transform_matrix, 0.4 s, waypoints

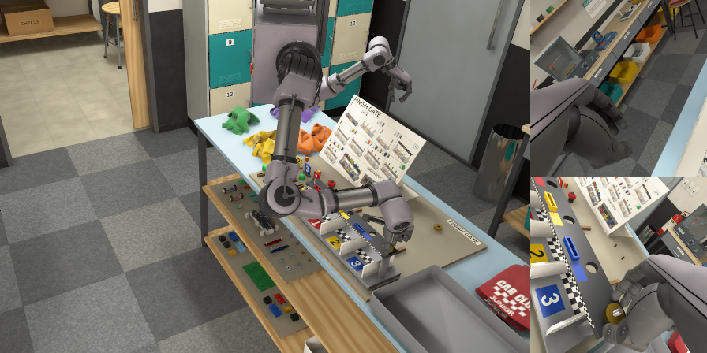R 342 -355 163, 1 -2 -100, 43 90 -1, 33, tips 15 23 124, 23 71 125, 5 71 126, -11 40 65, -27 38 59. L 479 329 325, 0 0 -100, -100 0 0, 17, tips 15 -31 124, 22 -62 126, 5 -63 125, -11 -40 66, -27 -38 59. Base. Camera -69 -1525 1203, 2 82 -57, 100 1 4
right matrix: -0.904 0.428 0.007 0.342 0.427 0.904 -0.020 -0.355 -0.015 -0.015 -1.000 0.163; gripper: 0.033; thumb: 0.015 0.023 0.124; index: 0.023 0.071 0.125; middle: 0.005 0.071 0.126; ring: -0.011 0.040 0.065; little: -0.027 0.038 0.059
left matrix: 0.000 -1.000 0.000 0.479 -1.000 0.000 0.001 0.329 -0.001 0.000 -1.000 0.325; gripper: 0.017; thumb: 0.015 -0.031 0.124; index: 0.022 -0.062 0.126; middle: 0.005 -0.063 0.125; ring: -0.011 -0.040 0.066; little: -0.027 -0.038 0.059
base: 0.000 0.000 0.000

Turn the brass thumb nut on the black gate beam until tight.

right matrix: -0.969 -0.247 0.001 0.342 -0.247 0.969 -0.003 -0.356 0.000 -0.004 -1.000 0.164; index: 0.023 0.070 0.125; ring: -0.011 0.040 0.066
left matrix: -0.001 -1.000 0.000 0.479 -1.000 0.001 0.000 0.329 0.000 0.000 -1.000 0.325; middle: 0.005 -0.063 0.126
